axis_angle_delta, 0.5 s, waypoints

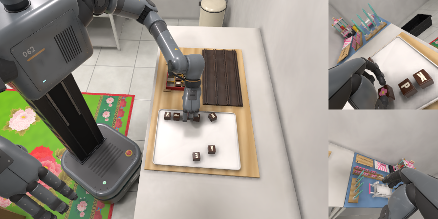R 461 -258 456, 1 -1 -100, 100 0 1, 96, tips 17 -13 122, 29 106 123, 6 107 125, -18 107 121. L 489 248 56, 0 1 -100, -54 84 1, 11, tips 17 -26 108, 25 -64 110, 6 -44 69, -13 -40 61. Camera 731 -229 890, -34 44 -83, 82 57 -3

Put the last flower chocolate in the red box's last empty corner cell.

right position: 0.0 -0.1 0.0; rotation: 0.56 0.12 -0.82 0.3
left position: -6.4 4.6 1.7; rotation: 0.06 0.03 1.00 2.4; gripper: 0.0; thumb: 0.0 -0.3 -0.2; index: -0.1 0.6 -0.2; middle: 0.0 0.0 -0.1; ring: 0.0 -0.1 -0.1
